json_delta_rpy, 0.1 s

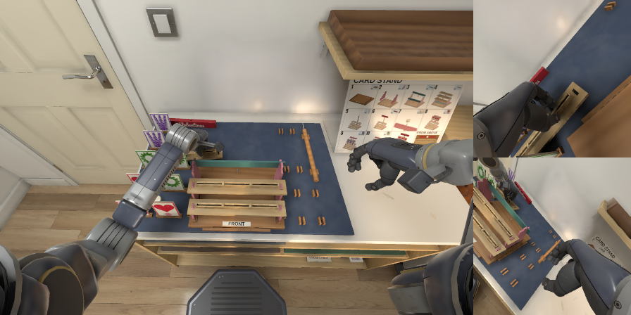R 340 -291 280, -1 0 -100, 96 29 -1, 36, tips 15 22 124, 24 72 125, 6 72 125, -10 40 66, -21 39 60. L 584 138 52, 2 10 -99, -98 17 0, 7, tips 16 -36 125, 21 -58 126, 5 -56 125, -13 -49 122, -28 -52 110. Base. Head 0 54. Camera 106 -1 683, 58 0 -82, 0 -100 0

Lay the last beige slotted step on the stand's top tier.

{"left": {"position": {"x": 0.1, "y": 0.2, "z": 3.9}, "grip": 0.00}}
